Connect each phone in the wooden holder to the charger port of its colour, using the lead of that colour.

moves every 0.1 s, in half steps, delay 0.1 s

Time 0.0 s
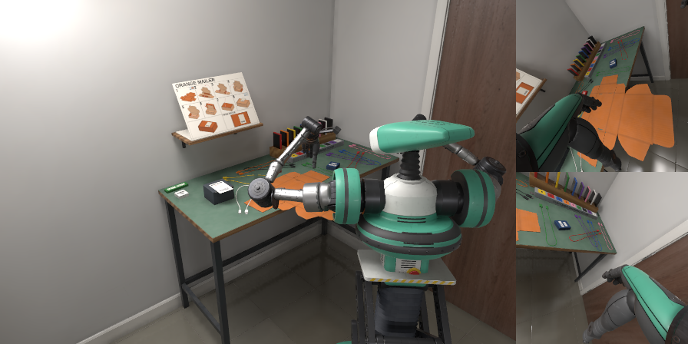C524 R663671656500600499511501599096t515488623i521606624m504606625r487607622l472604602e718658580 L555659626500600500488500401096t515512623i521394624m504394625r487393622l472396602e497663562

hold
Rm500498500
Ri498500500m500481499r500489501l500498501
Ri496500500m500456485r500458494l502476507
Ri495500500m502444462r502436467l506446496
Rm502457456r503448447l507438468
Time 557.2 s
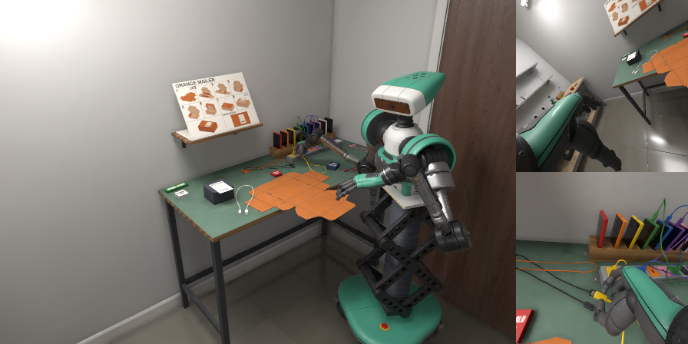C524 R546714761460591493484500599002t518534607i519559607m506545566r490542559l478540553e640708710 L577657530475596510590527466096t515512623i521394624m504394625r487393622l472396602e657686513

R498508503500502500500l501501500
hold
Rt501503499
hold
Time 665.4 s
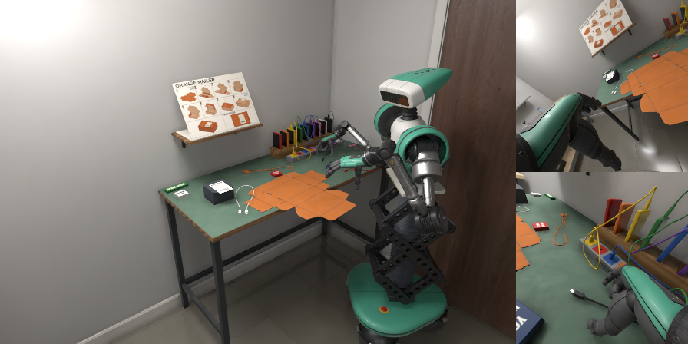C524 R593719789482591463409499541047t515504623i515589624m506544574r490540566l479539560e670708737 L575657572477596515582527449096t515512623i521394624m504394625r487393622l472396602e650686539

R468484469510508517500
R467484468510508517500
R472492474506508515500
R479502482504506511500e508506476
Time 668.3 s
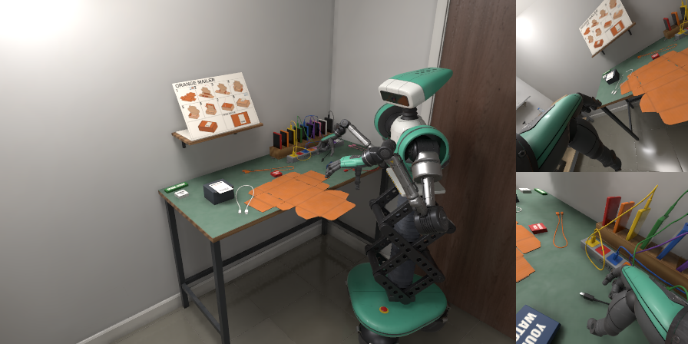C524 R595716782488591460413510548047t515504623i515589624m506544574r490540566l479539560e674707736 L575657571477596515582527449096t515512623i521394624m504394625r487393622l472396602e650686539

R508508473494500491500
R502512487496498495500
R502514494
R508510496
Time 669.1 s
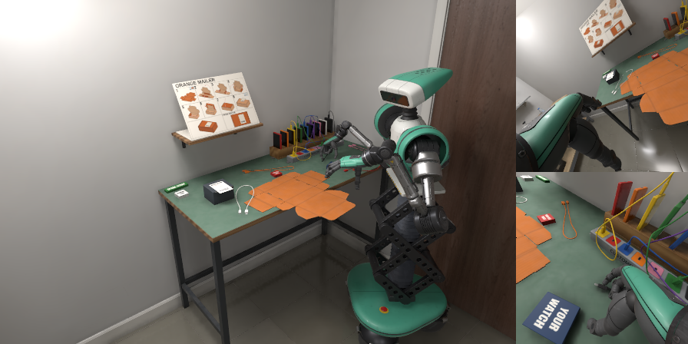C524 R599719775494590457414517548047t515504623i515589624m506544574r490540566l479539560e678708733 L575657571477596515582527449096t515512623i521394624m504394625r487393622l472396602e650686539

R513500492
R512502494
R510498493
R507486498
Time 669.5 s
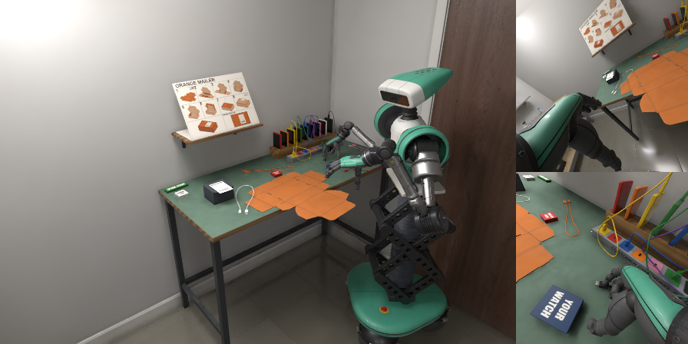C524 R602719773494590457414517548047t515504623i515589624m506544574r490540566l479539560e680709731 L575657571477596515582527449096t515512623i521394624m504394625r487393622l472396602e650686539

R502476504
R493482520502500507500
R489494534506500512500
R486506545508500513500
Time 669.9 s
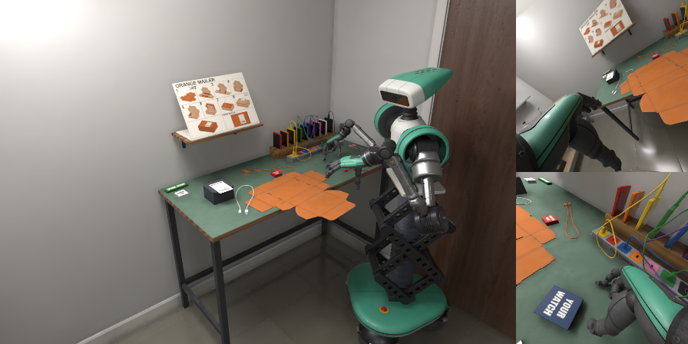C524 R602716776491591458413514548047t515504623i515589624m506544574r490540566l479539560e679708733 L575657571477596515582527449096t515512623i521394624m504394625r487393622l472396602e650686539

R484510548509500514500
R486510542509500514500
R490508533506500512500
R496504519
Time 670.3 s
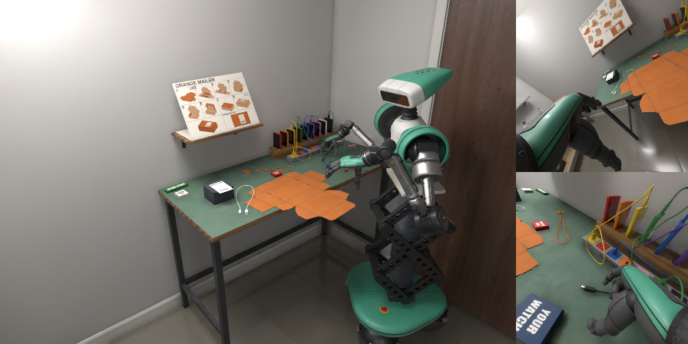C524 R598718785482591464412502548047t515504623i515589624m506544574r490540566l479539560e677708734 L575657571477596515582527449096t515512623i521394624m504394625r487393622l472396602e650686540

hold
R500498500502502501500
hold
R500500500
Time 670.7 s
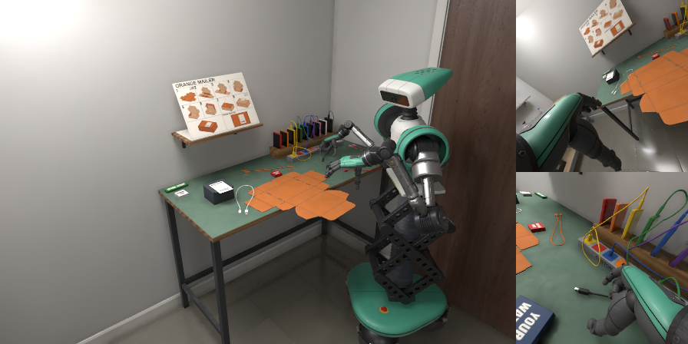C524 R598718787480591465413500549047t515504623i515589624m506544574r490540566l479539560e677708734 L575657571477596515582527449096t515512623i521394624m504394625r487393622l472396602e650686540

hold
Rt500498500i500503501
Rt500493501i500508502
Rt500487501i500513501
Rt501486500i501512499
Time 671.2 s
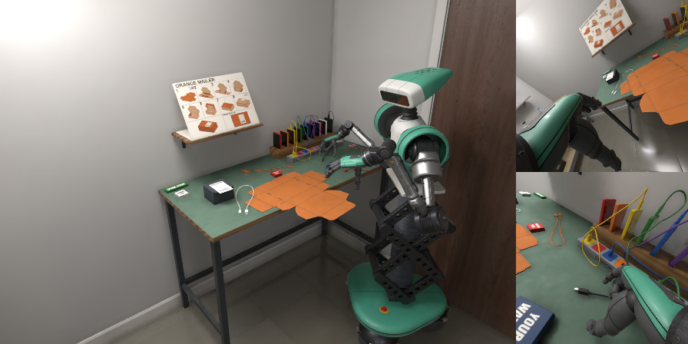C524 R598718787480591465413500549059t515497624i514598625m506544574r490540566l479539560e677708734 L575657571477596515582527449096t515512623i521394624m504394625r487393622l472396602e650686539

hold
hold
Ri500503499
Rt500499500
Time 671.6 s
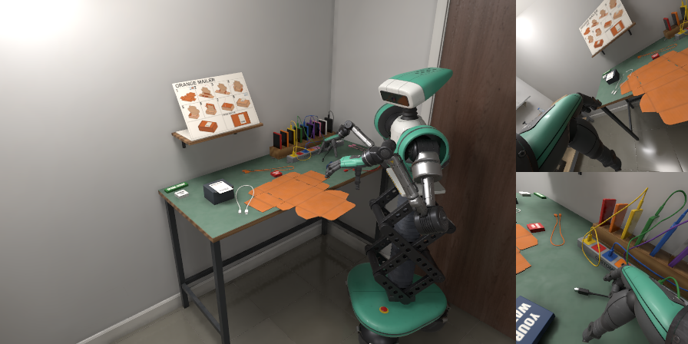C524 R598718787480591465413500549069t515488623i515602625m506544574r490540566l479539560e677708734 L575657571477596515582527449096t515512623i521394624m504394625r487393622l472396602e650686539

hold
Rt500509501i500494501
Rt500513501i500488501
R498498499498498499500t500514501i500488500
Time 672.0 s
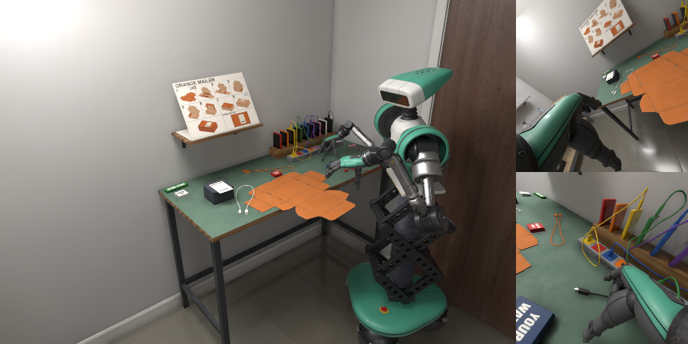C524 R598718787480591465413500549062t515494624i515597626m506544574r490540566l479539560e677708734 L575657571477596515582527449096t515512623i521394624m504394625r487393622l472396602e650686539

R498496499497496500500i500493499
R496494499496496502500i500493499
R497494498496496502500t500503498i500489500
R497494498496496502500t500508499i500487500
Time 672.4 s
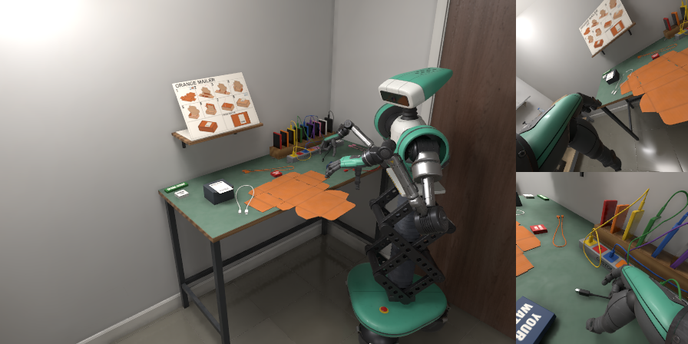C524 R597717786481590462411501546046t516504624i515585625m506544574r490540566l479539560e676708735 L575657571477596515582527449096t515512623i521394624m504394625r487393622l472396602e650686539

R497494498496494502500t500512500i500488500
R494492498496492502500t500512500i500488500
R492492497493492502500t500511500i500490500
R492494497493492502500t500509500i500495500
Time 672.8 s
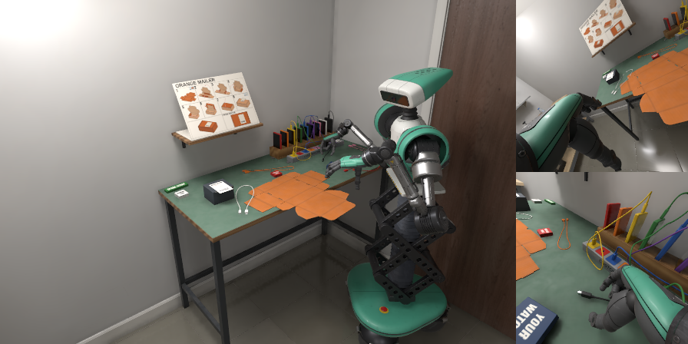C524 R596716786481589458409501542025t515517624i515570625m506544574r490540566l479539560e675707737 L575657571477596515582527449096t515512623i521394624m504394625r487393622l472396602e650686539

R492496497493492502500t500509500i500497500
R492496497493492502500t500501500i500495499l500500499
R492496497492492504500t500499500i500499500
R492500497492492504500t499500500
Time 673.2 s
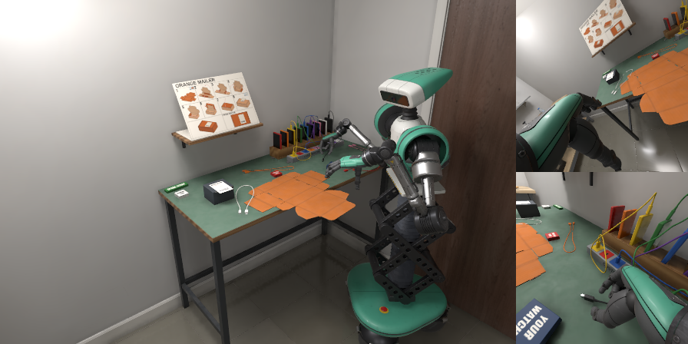C524 R595715785482586452407501536017t515522624i516566625m507544574r490540566l479539559e672706739 L575657571477596515582527449096t515512623i521394624m504394625r487393622l472396602e650686539

R492502497492492504500t500508499i500495499m500500499r500501499
R492504497493492502500t500502500i500501500m499500500r500501500l500500501
R494504495493492502500t500502500i500499500
R494506495493492502500i500503501m500500501
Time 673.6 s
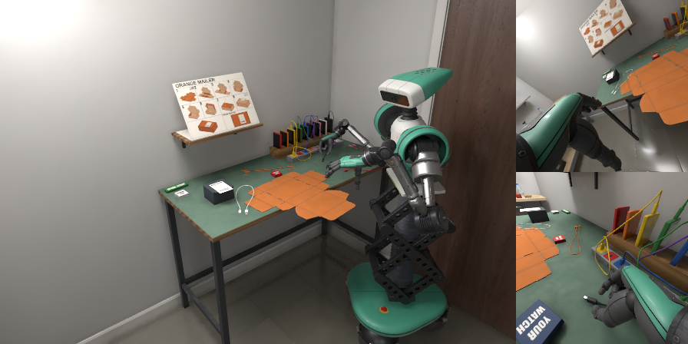C524 R593715784483583446405501531014t515526624i516565625m506544574r490541566l479539560e670705741 L575657571477596515582527449096t515512623i521394624m504394625r487393622l472396602e650686539

R492506497493492502500i499502500
R494506498496494502500
R497506498496494502500r500499500
R497506498496496502500
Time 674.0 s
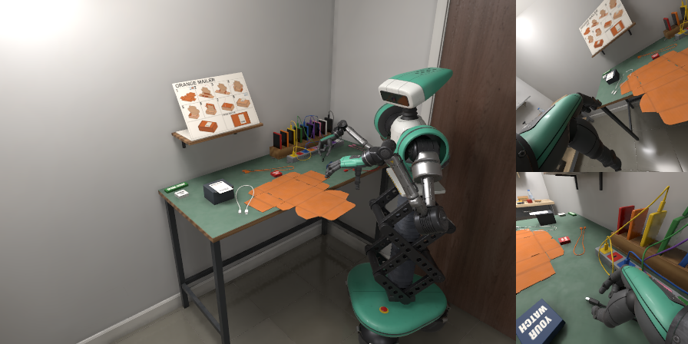C524 R592717783485580442403500526015t515526624i515567625m506544575r490541566l479539560e669705742 L575657571477596515582527449096t515512623i521394624m504394625r487393622l472396602e650686540

R496504499496496502500
R496502499
hold
hold
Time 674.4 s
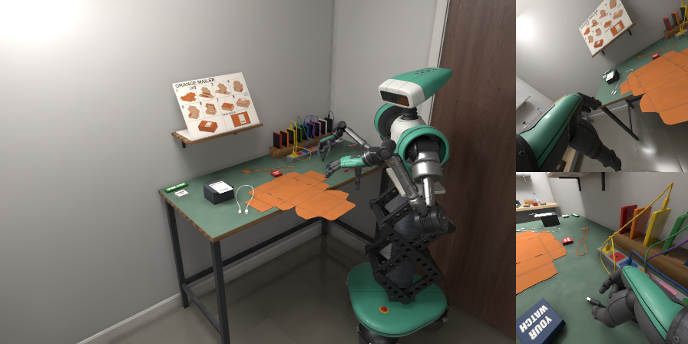C524 R591718782485579441403500524015t515526624i515567625m506544575r490540566l479539560e668705743 L575657571477596515582527449096t515512623i521394624m504394625r487393622l472396602e650686539

R500500500
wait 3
R502508497500512500500
R503516492500522500500t500502500i500498500e506520462
R502518491500516500500t500504500m500500499l500500499
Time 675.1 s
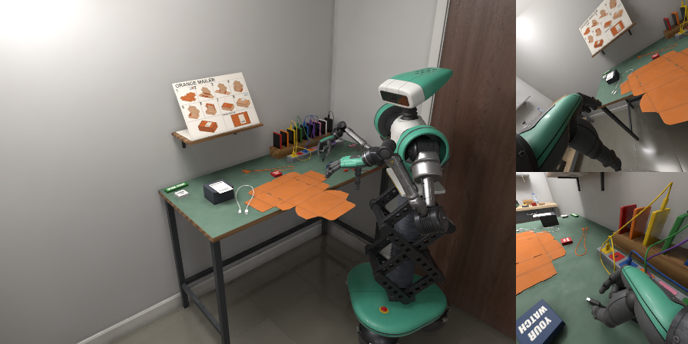C524 R591719782482579442404500529015t515526624i515567625m506544575r490540566l479539560e669707739 L575657572477596515582527449096t515512623i521394624m504394625r487393622l472396602e650686539

R499516494t500508498i501493498m500500497r500501498l500501498
R500516497t500503500i500497500m499500500r499500500l500501500
R500514500t500503500i500498500m500499500l501500500
R500508500t500498501i499503501m500500502r500500501l500500501
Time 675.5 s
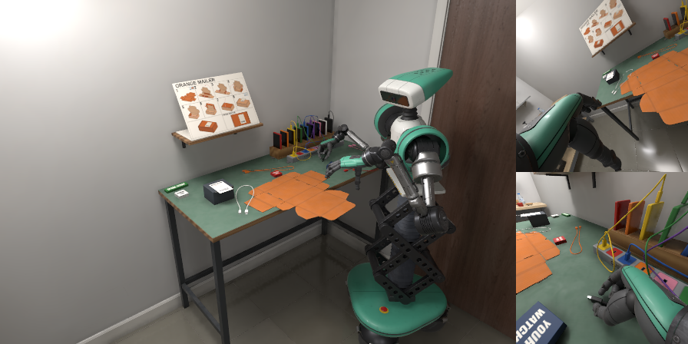C524 R591722781479579442406500534007t515531624i516563624m506544573r490540565l479540559e669708736 L575657571477596515582527449096t515512623i521394624m504394625r487393622l472396602e650686539

R500504500i500501500
Rt501505499i501494499m500500499r500500499l500500499
R500502500t500502500i500499500m499500500r499500500l501500500
Rm499500500r499500500
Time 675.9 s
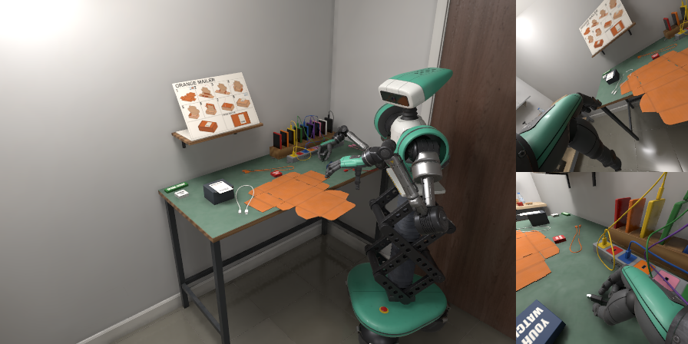C524 R591723781479579442406500534005t516533624i516561625m506543574r490540566l478539559e669708736 L575657571477596515582527449096t515512623i521394624m504394625r487393622l472396602e650686539

Rt500506499i500497499m500500499r500500499l500500499
Rt500512497i501489497m501500497r501500497l500500497
Rt501515495i502486495
Rt501510496i502491497m500500497r500500497l501501497
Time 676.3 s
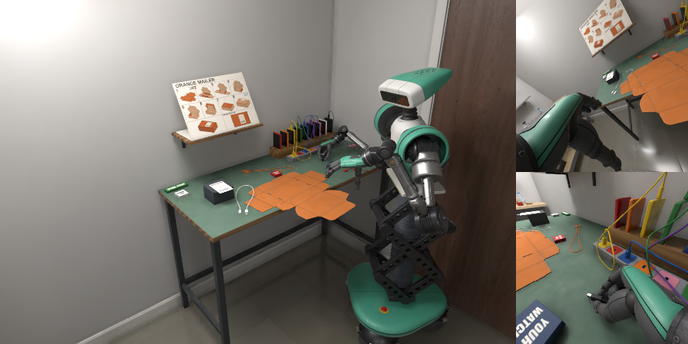C524 R591723781479579442406500534000t516538623i516558624m506543572r490540564l478539557e669708736 L575657571477596515582527449096t515512623i521394624m504394625r487393622l472396602e650686539

Rt501507498i501493498m500500497r500500497l501501498
Rm500500497l501501498
Rt501508498m500500497r500500497l500500498
Ri501492497m500500497l500500498
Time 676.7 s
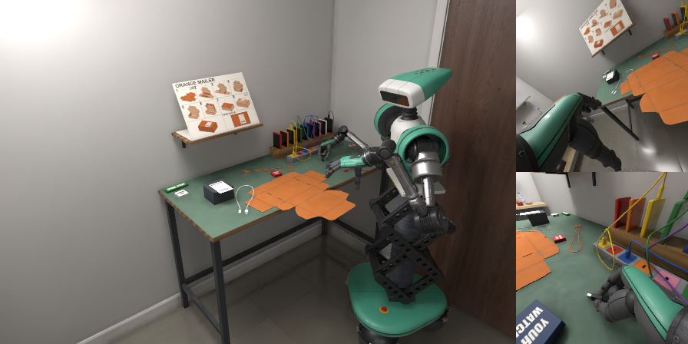C524 R591723781479579442406500534000t516538623i516558624m507544568r490540561l479540555e669708736 L575657571477596515582527449096t515512623i521394624m504394625r487393622l472396602e650686539

Rt501510497i502491497m500500497r500501497l500500498
Ri502490497m500500497l500501498
R500496500t501513495i502488496m500500497
R500482500t501515494i502485494m500501498r499501499
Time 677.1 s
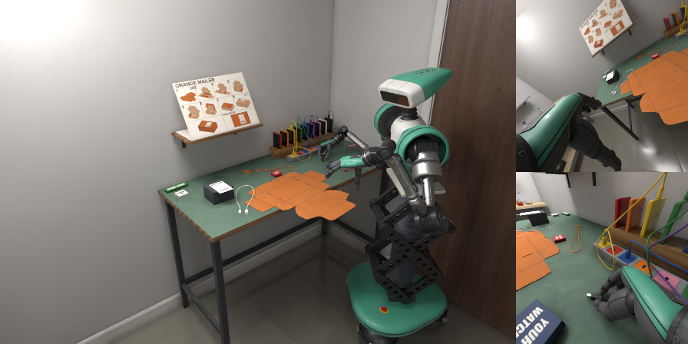C524 R591723781479579442406500534000t516539623i517558624m507544564r490541558l478541552e669708736 L575657571477596515582527449096t515512623i521394624m504394625r487393622l472396602e650686539

R500466500t502516494r499501499l500501499
R503452502506498502500t502516494i503484494m500501499
R508444506513494502500t502517493i503483493r500501499
R512438511523488502500
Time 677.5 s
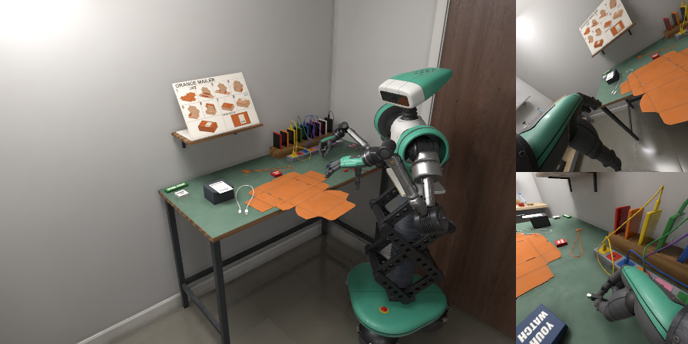C524 R592714782480582446405498532000t515539623i517557624m507545563r490542557l478542551e670707739 L575657571477596515582527449096t515512623i521394624m504394625r487393622l472396602e650686539

R516436515531484506500t502518493i502482493r500502499
R518438516534484505500
R517440518534484505500t503518492
R516446519534482505500t503519492i504482492
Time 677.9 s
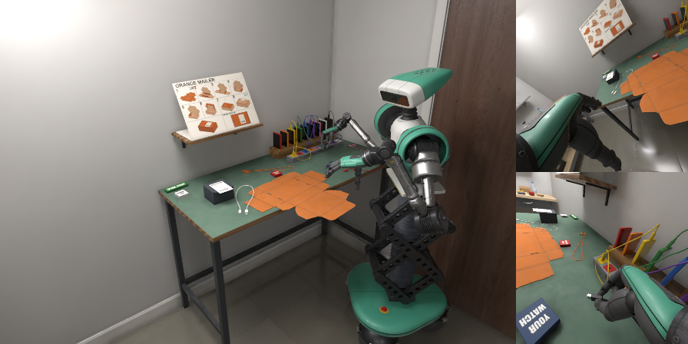C524 R595702786482592464403488519000t515539623i516557625m507545563r490543556l478542551e672703745 L575657571477596515582527449096t515512623i521394624m504394625r487393622l472396602e650686539

R517456520535482506500
R518470523535484506500
R518480526534484505500
R518486529535482504500i498481491
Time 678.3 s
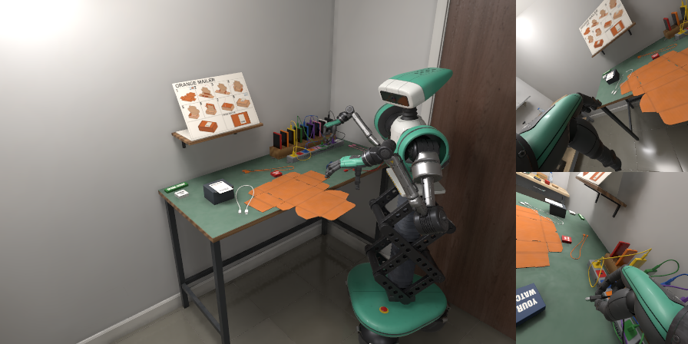C524 R599695792481597486402481503000t514540623i522556625m507545563r490543556l478542551e674701748 L575657571477596515582527449096t515512623i521394624m504394625r487393622l472396602e650686539

R517488530536482505500t506518492
R518490529535484506500
R518490529534484505500
R518490529534484505500
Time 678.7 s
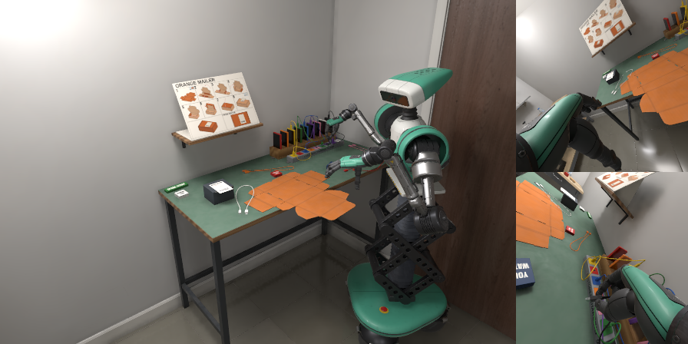C524 R602692799478597509403479485000t515539623i520557625m507545563r490543556l478542551e678699749 L575657571477596515582527449096t515512623i521394624m504394625r487393622l472396602e650686539

R518490529536484505500
R518492529536484505500t507519492
R517494530534484505500
R513498532532484504500
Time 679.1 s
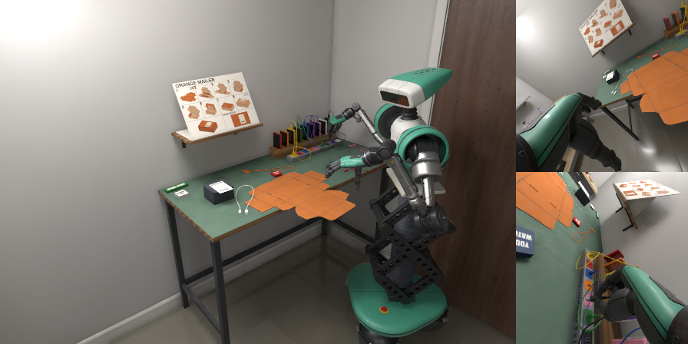C524 R606690806472591531407481469000t516539623i520557625m507545563r490543556l478542551e681699749 L575657571477596515582527449096t515512623i521394624m504394625r487393622l472396602e650686539

R509504534531484506500
R505506536529486504500
R504510538529486504500t506519492
R504510538529486504500
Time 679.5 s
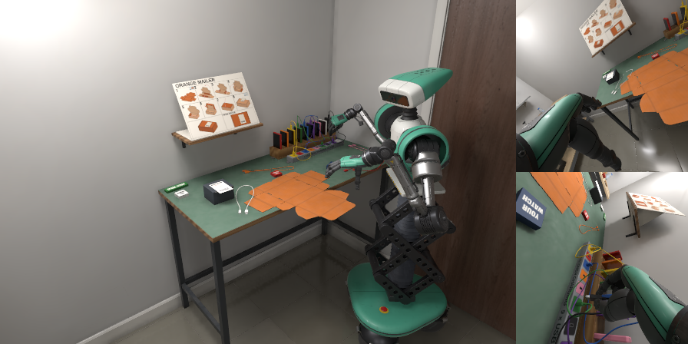C524 R607691814464581546412487455000t517539623i520557625m507545563r490543556l478542551e682699749 L575657571477596515582527449096t515512623i521394624m504394625r487393622l472396602e650686539

R504512538528488503500
R504510538528488503500
R504512538529486504500
R502516537526488505500
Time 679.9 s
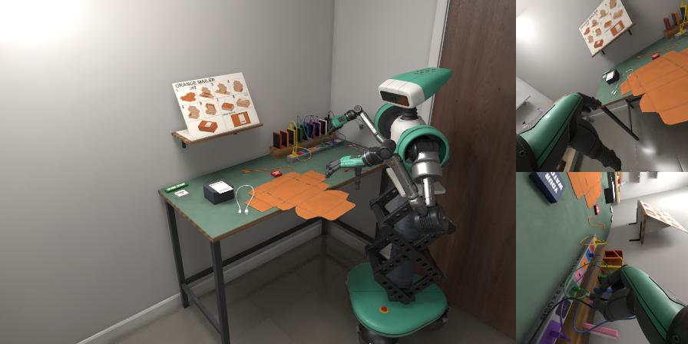C524 R608693823457570558417495445000t519539623i520557625m507545563r490543556l478542551e683699748 L575657571477596515582527449096t515512623i521394624m504394625r487393622l472396602e650686539

R499520534522490504500
R493530530513494502500
R489540522507496500500
R491544516
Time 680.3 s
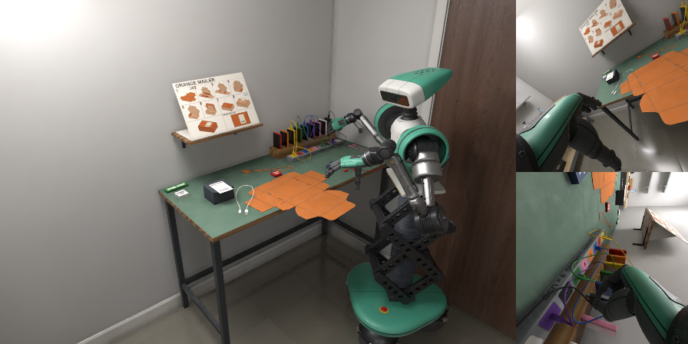C524 R606699829453562563420500440000t519539623i520557625m507545563r490543556l478542551e682699749 L575657571477596515582527449096t515512623i521394624m504394625r487393622l472396602e650686539

R494542508500500500500
R498532503
R500520500t499520492i500482492
R501510498
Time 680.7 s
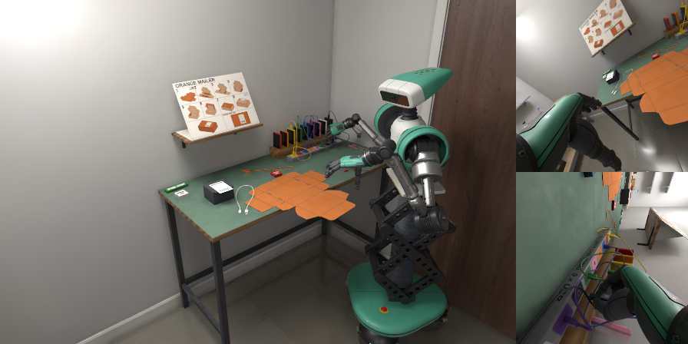C524 R606706831453562563420500440000t519539623i521557625m507545563r490543556l478542551e681700747 L575657571477596515582527449096t515512623i521394624m504394625r487393622l472396602e650686539

hold
hold
hold
hold
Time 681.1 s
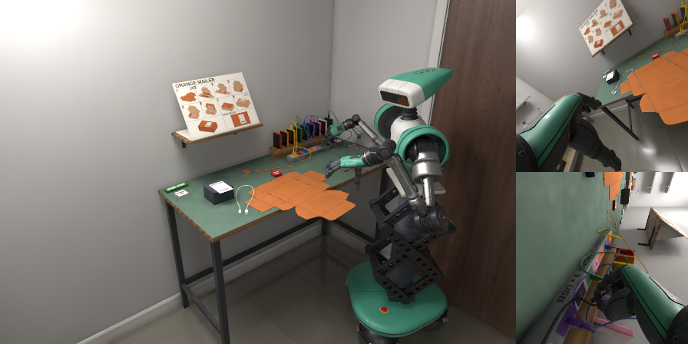C524 R606707830453562563420500440000t512542622i524556625m507545563r490543556l478542551e681700747 L575657571477596515582527449096t515512623i521394624m504394625r487393622l472396602e650686539

hold
hold
Rt505512495i494486494
Rt505509497i494489496
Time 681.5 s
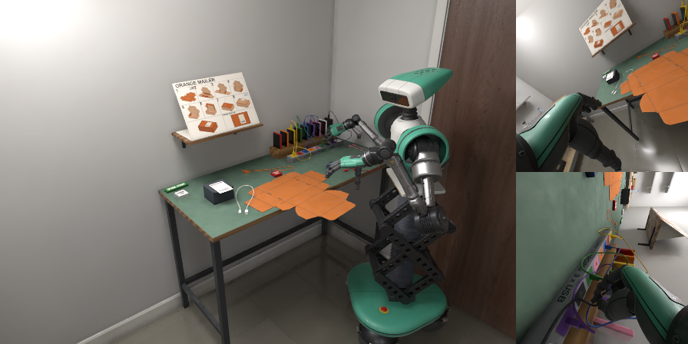C524 R606707830453562563420500440000t511542622i523556625m507545563r490543556l478542551e681700747 L575657571477596515582527449096t515512623i521394624m504394625r487393622l472396602e650686539

Rt505507498i495490496
Rt506507498i500490496
Rt504508498i500491497
Rt503507498i501492498
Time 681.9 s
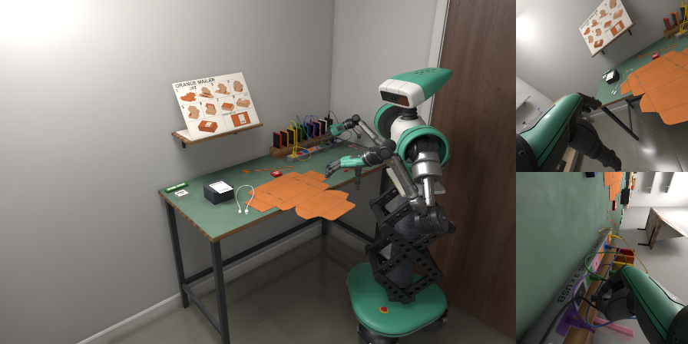C524 R606707830453562563420500440000t513539623i516557625m507545563r490543556l478542551e681700747 L575657571477596515582527449096t515512623i521394624m504394625r487393622l472396602e650686539

Ri501493498
hold
Rt502507498
Ri501493498
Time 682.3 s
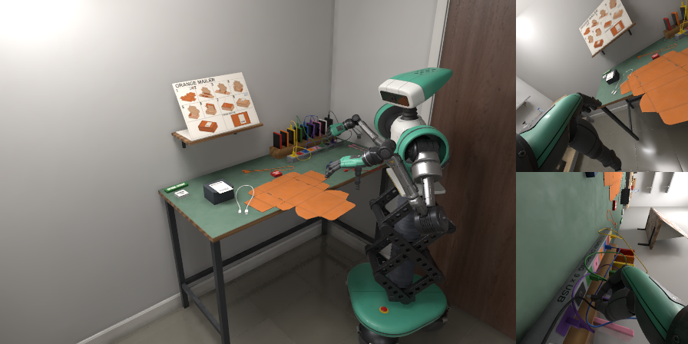C524 R606707830453562563420500440000t513538624i516558625m507545563r490543556l478542551e681700747 L575657571477596515582527449096t515512623i521394624m504394625r487393622l472396602e650686539

Rm500500501r500499501
Rt502507498
R500500500498502499500
R499500502492506497500
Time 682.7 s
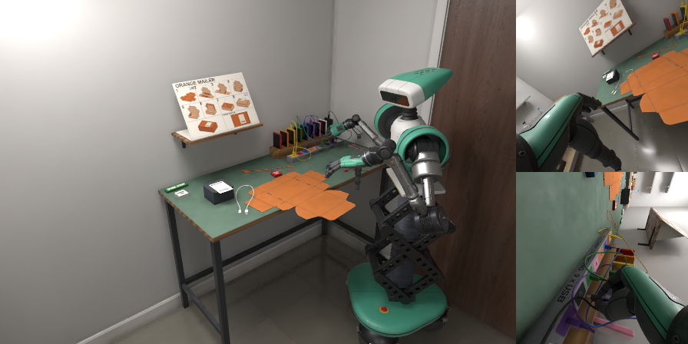C524 R606707830453562563420500440000t514538624i516558625m507545563r490542557l478542551e681700747 L575657571477596515582527449096t515512623i521394624m504394625r487393622l472396602e650686539

R497500500488508493500
R498504499485510494500
R500508500485510494500
R500510500491506496500t502508498m500500499r500501499
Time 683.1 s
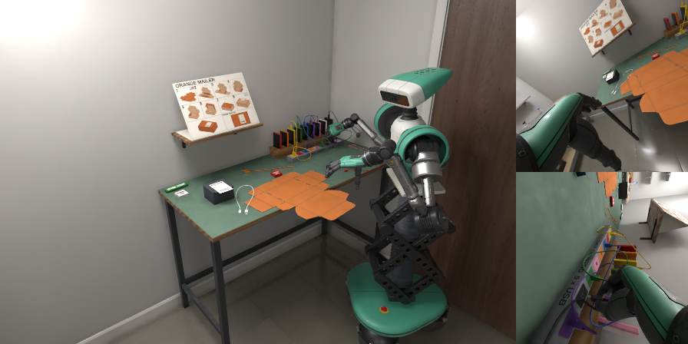C524 R606708830460570559416497446000t514538624i516558625m507545563r490542557l478542551e681699749 L575657571477596515582527449096t515512623i521394624m504394625r487393622l472396602e650686539

R500510500495502496500
hold
hold
hold
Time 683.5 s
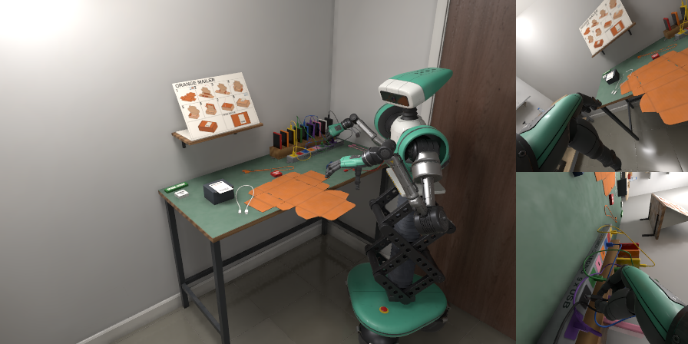C524 R606710830462572558415498447000t514538624i516558625m507545563r490543556l478542551e680699749 L575657571477596515582527449096t515512623i521394624m504394625r487393622l472396602e650686539

Ri501492497
Rt502509497i501491497
R500502500497500500500t502510497
R500504503494500501500i501491497
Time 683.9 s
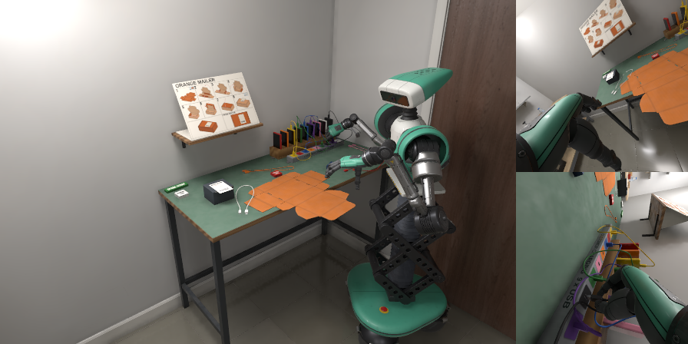C524 R606710830462573557415497447000t513538624i516558625m507545562r490543556l478542551e680699749 L575657571477596515582527449096t515512623i521394624m504394625r487393622l472396602e650686539

R500504503493500500500
R500504503494500498500
R499506502
R500506500
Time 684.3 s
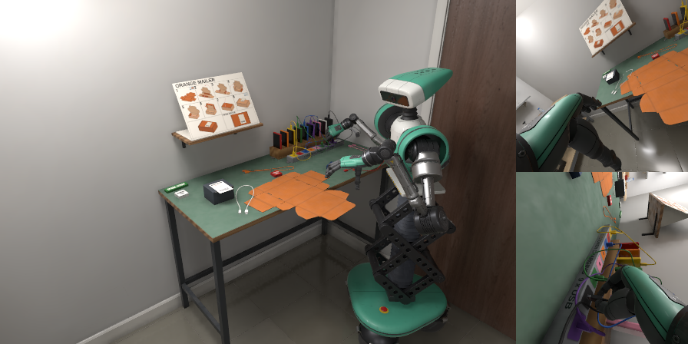C524 R606711831462575554415496447000t513539624i516558625m507545562r490543556l478542551e680698750 L575657571477596515582527449096t515512623i521394624m504394625r487393622l472396602e650686539

R500506500
R500504503
R500504500
R502504497
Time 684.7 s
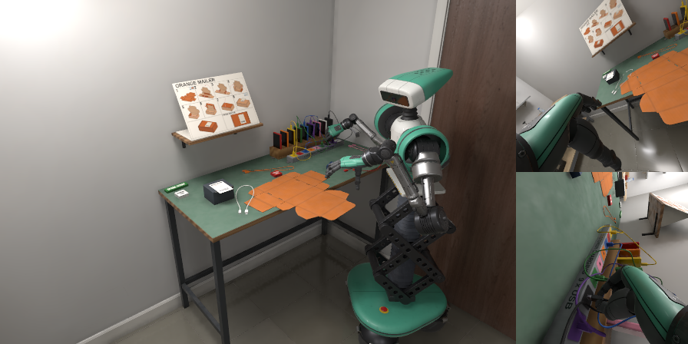C524 R606711831462575554415496447000t512539624i516558625m507545562r490543556l478542551e680698750 L575657571477596515582527449096t515512623i521394624m504394625r487393622l472396602e650686539

R501504498
hold
hold
R502504501
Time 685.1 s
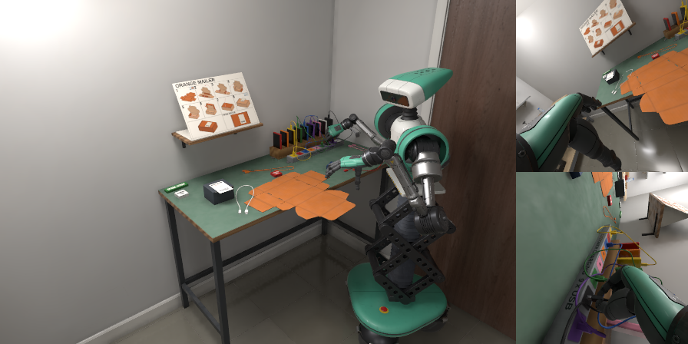C524 R606711830462575554415496447000t512539624i516558625m507545562r490543556l478542551e680698750 L575657571477596515582527449096t515512623i521394624m504394625r487393622l472396602e650686539

R502500501
R502496501
R502496501
R502496501
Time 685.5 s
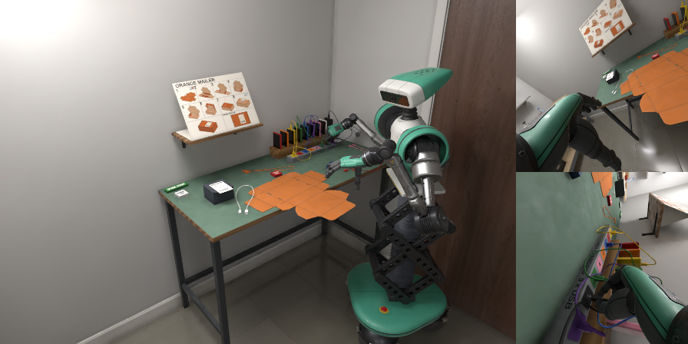C524 R606711831462575554415496447000t513539624i516558625m507545562r490543556l478542551e680698751 L575657571477596515582527449096t515512623i521394624m504394625r487393622l472396602e650686539

R502500501
R502504501
R500506500
R500506500
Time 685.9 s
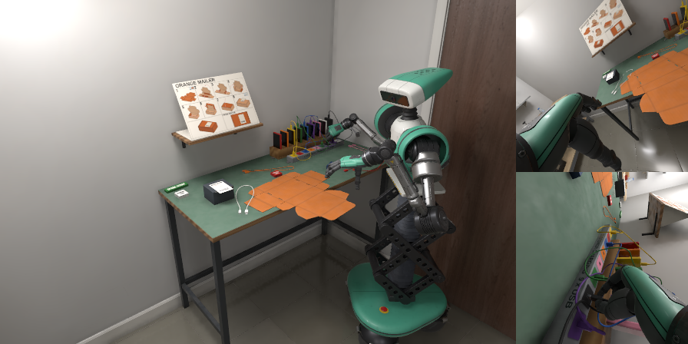C524 R606711831462575554415496447000t513539624i516558625m507545562r490543556l478542551e680698751 L575657571477596515582527449096t515512623i521394624m504394625r487393622l472396602e650686539

hold
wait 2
R501504498
hold
R502506501
